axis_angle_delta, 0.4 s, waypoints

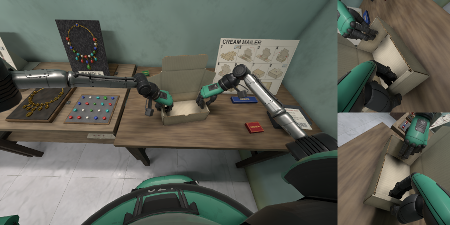R 471 -244 55, -4 0 -100, 16 99 -1, 1, tips 7 38 123, 23 53 124, 7 56 124, -10 43 56, -22 42 51. L 480 -25 45, 21 17 -96, -7 98 16, 18, tips 16 -33 123, 24 -66 125, 6 -65 125, -10 -42 60, -22 -41 54. Base. Head -7 49. Camera 122 -9 524, 57 -8 -82, -12 -99 1

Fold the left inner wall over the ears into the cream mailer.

right position: -0.1 -0.2 -0.3; rotation: -0.81 0.52 0.27 0.3; gripper: 0.0; thumb: 0.7 3.6 -1.9; index: -0.2 -0.8 -0.3; middle: -0.3 -2.5 -1.8; ring: 0.0 -0.1 0.0; little: 0.0 0.0 0.0
left position: 0.1 0.5 0.0; rotation: 0.98 0.21 0.04 1.6; gripper: 0.0; thumb: 0.1 -2.1 -0.8; index: -0.2 1.5 -0.5; middle: 0.0 1.4 -0.6; ring: 0.0 0.0 -0.1; little: 0.0 0.0 0.0
base: 0.0 0.0 0.0
head: -0.1 -0.1
